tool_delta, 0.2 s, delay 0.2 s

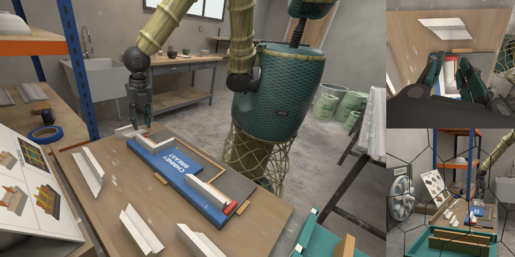R -177 336 614, 0 100 -1, 88 1 47, 36. Camera 447, 4 49 87, 100 -8 0

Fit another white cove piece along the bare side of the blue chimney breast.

R543479500500500580500
